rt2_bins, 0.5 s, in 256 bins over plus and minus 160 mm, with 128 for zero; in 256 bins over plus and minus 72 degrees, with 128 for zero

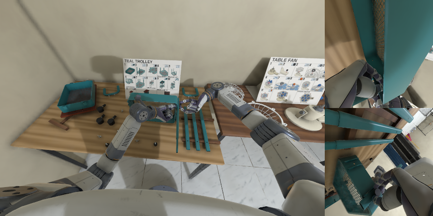R 554 -70 158, 3 100 0, -90 2 -43, 15, tips 14 31 124, 24 60 125, 6 62 126, -10 43 56, -22 42 51. L 540 -26 155, 52 -85 6, -11 0 99, 0, tips 16 -41 124, 20 -53 125, 7 -46 63, -10 -43 55, -23 -43 50. Base. Head 5 49. Camera 128 6 620, 65 5 -76, 8 -100 0

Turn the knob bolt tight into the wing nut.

0 127 128 128 125 59 129 181 128 124 128 128 135 128 128 134 127 128 127 133 127 128 131 128 128 128 128 128 128 255 129 128 128 128 129 128 128 128 128 128 128 128 129 129 129 128 128 128 128 128
